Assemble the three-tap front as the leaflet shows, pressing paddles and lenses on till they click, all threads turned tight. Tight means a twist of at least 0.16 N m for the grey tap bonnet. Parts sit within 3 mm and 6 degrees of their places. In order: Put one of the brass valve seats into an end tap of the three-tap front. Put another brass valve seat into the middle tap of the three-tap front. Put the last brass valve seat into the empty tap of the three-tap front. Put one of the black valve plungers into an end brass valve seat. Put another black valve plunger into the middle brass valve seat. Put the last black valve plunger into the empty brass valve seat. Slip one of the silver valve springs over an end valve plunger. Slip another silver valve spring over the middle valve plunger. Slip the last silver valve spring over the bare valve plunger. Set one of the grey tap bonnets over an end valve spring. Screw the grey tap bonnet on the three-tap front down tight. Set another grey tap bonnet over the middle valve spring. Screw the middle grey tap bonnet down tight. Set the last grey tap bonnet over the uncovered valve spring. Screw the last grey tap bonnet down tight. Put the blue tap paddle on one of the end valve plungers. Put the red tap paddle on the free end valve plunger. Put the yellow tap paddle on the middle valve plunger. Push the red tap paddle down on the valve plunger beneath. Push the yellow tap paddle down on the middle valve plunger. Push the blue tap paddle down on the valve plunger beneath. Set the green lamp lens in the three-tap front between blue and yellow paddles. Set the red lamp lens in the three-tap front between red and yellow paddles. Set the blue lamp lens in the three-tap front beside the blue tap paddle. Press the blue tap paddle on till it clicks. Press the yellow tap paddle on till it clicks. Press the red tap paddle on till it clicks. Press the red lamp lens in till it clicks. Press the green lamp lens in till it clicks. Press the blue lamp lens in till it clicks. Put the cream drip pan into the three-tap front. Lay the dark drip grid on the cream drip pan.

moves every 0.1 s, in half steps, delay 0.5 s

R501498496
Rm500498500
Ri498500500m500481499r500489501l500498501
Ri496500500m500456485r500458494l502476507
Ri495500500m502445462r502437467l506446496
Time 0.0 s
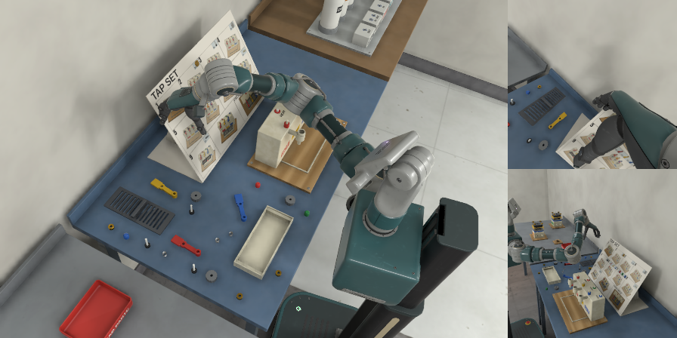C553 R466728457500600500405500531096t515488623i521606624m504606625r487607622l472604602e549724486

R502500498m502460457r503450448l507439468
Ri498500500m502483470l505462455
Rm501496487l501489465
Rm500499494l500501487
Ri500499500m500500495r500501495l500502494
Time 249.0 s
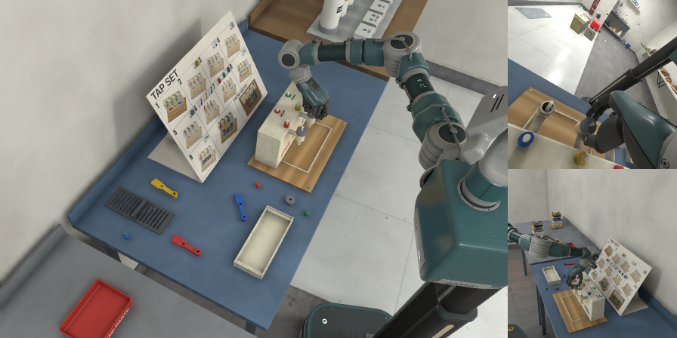C553 R566763508500600501572501431026t514526624i524567625m506567625r490540565l479540558e614687490

R501502496502614502500
R501502496500614502500r500501497l500501498
R503502497500614502500e596492475
R503502497500612502500
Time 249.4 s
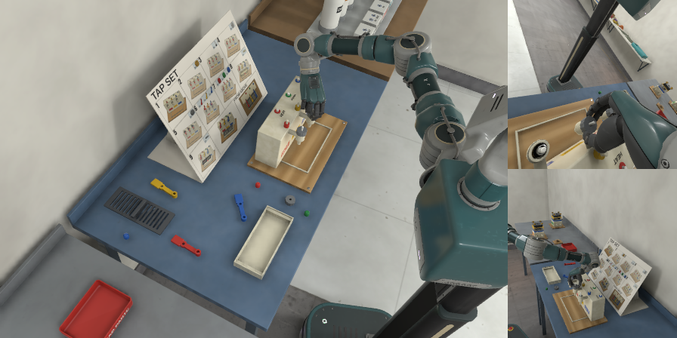C553 R566762508501600501511501401025t514526624i524566625m506566625r490540561l479540556e622686490

R501502496502606502500r500501499l500501498
R501502496502582502500
R501502496500560502500
R500502498500548500500i499489497r499501499
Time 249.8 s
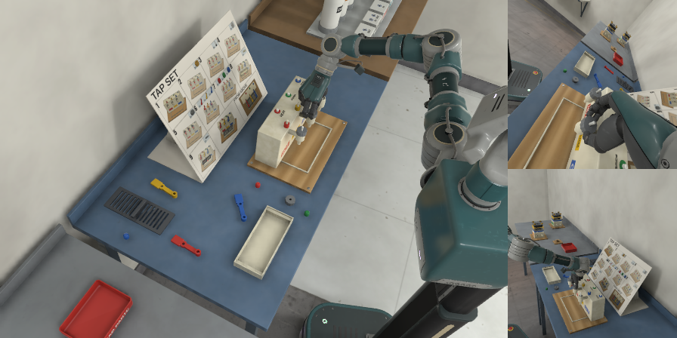C553 R566762508501600501435501424025t514526624i523566625m506566625r490541558l479541553e640681487

R500502498500544500500
R501502496502542500500t503517496i499491498m500493498
R499502496500530500500t501506499i499497499m500497499
R499500496500514500500t499500500i499500500m500501500r501499501
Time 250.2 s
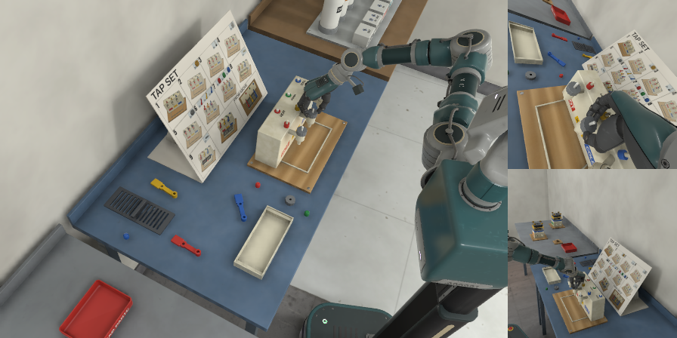C553 R566762508500600500400500491025t514526624i524567625m506566625r490542556l478542551e655674481

R499500496500502500500t500499500i500501500m500501500
R501502496502496500500t500499500i500502500m500502500
R501502496502490500500t500498500i500502500m500502500
R501500496500484500500t500496500i500504500m500504500
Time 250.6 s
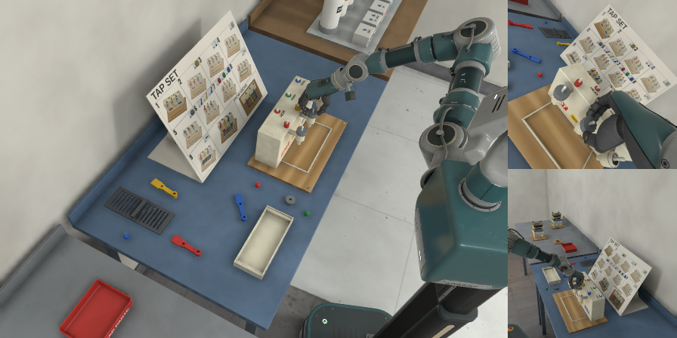C553 R566762508500600501402499522025t514527624i524567625m506566625r490543556l478542551e650663481

R499498496500468500500i500504500m500504500
R499498496500452500500t500498500i500502500r500500501l500499501
R497498493500444500500t501499500r500499504l500498504
R497498493500434500500l501497504
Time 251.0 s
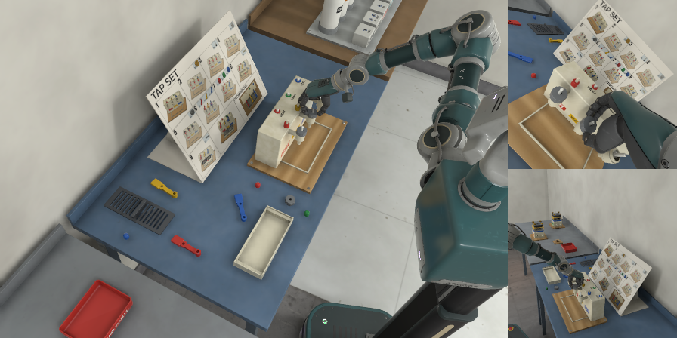C553 R566762508500600501403499523030t514524624i524569625m506568625r491542557l478542551e651664481

R499500496500418498500r499499506l501499505
R498498498500402500500
R500498498500396500500i500501500r500500504l500500502
R500498498500396500500r500500502l500500502
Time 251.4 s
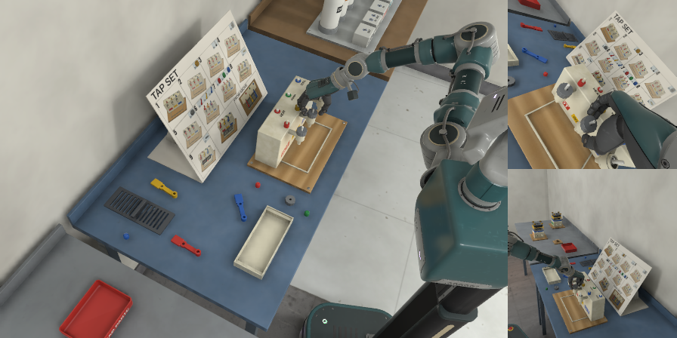C553 R567763508500600500400500502037t514521624i524573625m506572625r491542557l478542551e655672481

R503500497500396498500r500500502
R503500497500396498500l500500502
R503500497503396497500
R503500497503394497500
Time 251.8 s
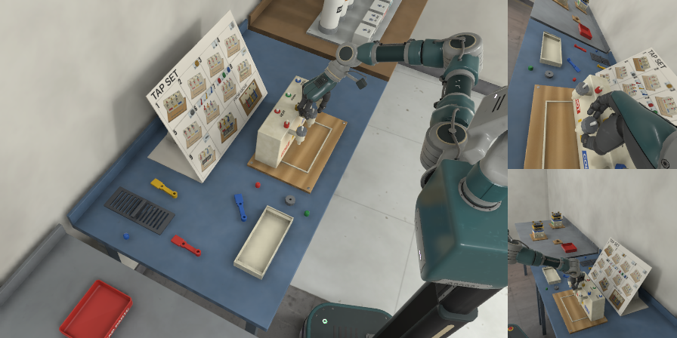C553 R566763508500600500415500447037t515521624i524573625m506573625r490540563l479540556e648682485

R504500499500394498500m500501500
R504500499500410498500t500504500i500496500m500496500
R504500499501446496500t500505500i500495500
R505500497503478497500i500495500m500495500
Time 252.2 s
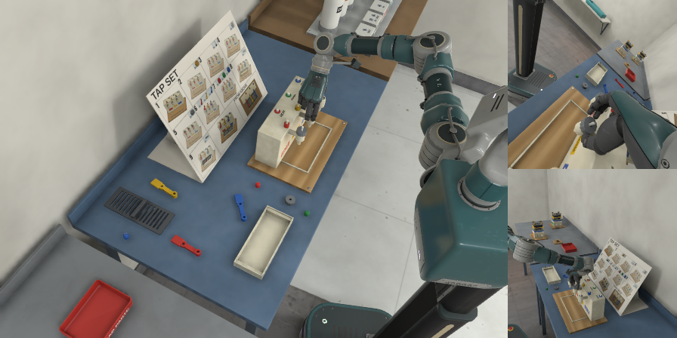C553 R566763508499600500474500403038t515520624i524574625m506573625r490540566l478539559e631685489

R505500497502496498500t500504500i500495500m500495500
R505500497500504500500t500499500i500495500m500495500
R502500498500508500500i500498500m500495500
R502500498502522500500t501508498i499498499m500498499
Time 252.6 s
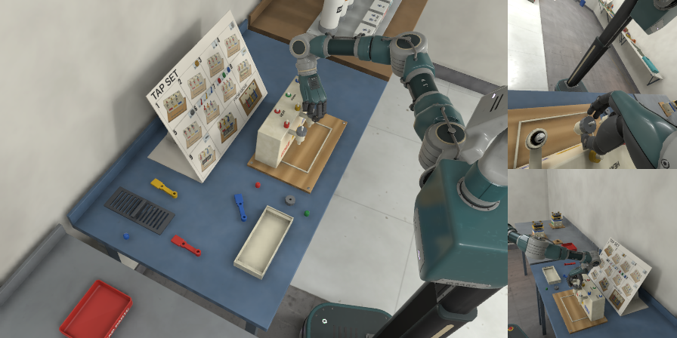C553 R566762508499600500550500413034t515522624i524571625m506571625r490540566l478539559e616687490

R502500498502556500500t502517496i499495498m500495497r500500497l501500498
R502502498500586502500t503524493i498491497m500492496
R503500497500602502500t503522494r500500497l501500497
R503500497502608500500i499490498m500491497r500500497
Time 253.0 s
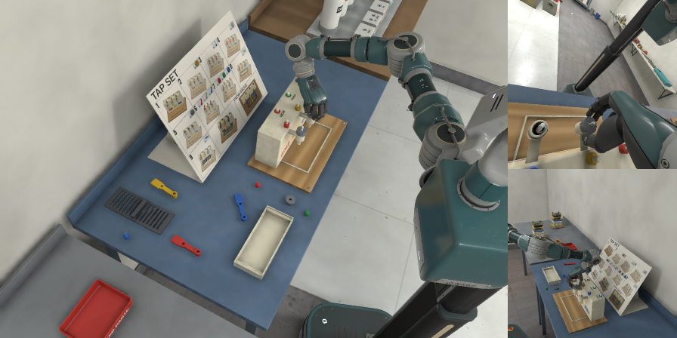C553 R566763508500600501553500415028t514523625i524567626m506566625r490540566l478539559e616687490

R501500496500610500500r500500497l501500498
R501500496500608502500r500500497l500500498
R501502496502608502500e595494479
R503502497502610502500t505520494r500501497l500500498
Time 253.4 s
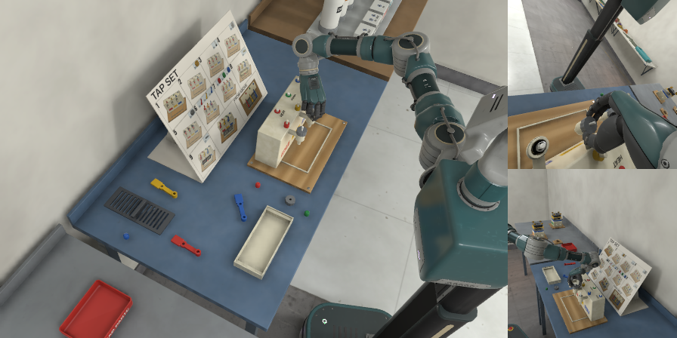C553 R566763508500600501509501400025t514526624i524566625m506566625r490540564l479539557e625686490

R501502496500610502500
R501502496500598502500i498490497r500501498l500501498
R501500496502574500500
R501502496502554500500r499501498
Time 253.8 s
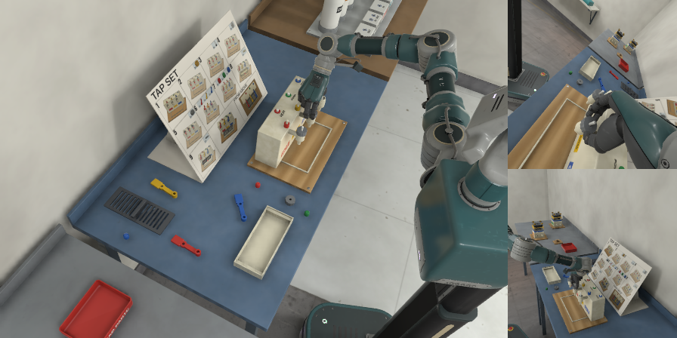C553 R566763508501600500444501417025t513526624i524566625m506566625r490540561l479540555e638682488

R501502496500546500500
R502500498500546500500r500501499l500501499
R501502496502536500500
R499502494502518500500
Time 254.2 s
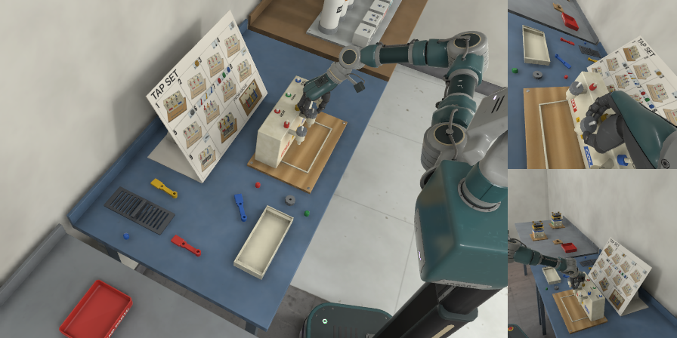C553 R566763508500600500401500486025t514526624i524566625m506566625r490541558l479540552e654675482

R499500496r499501499
hold
hold
R499500496500502500500t501511497i499494498m500495498
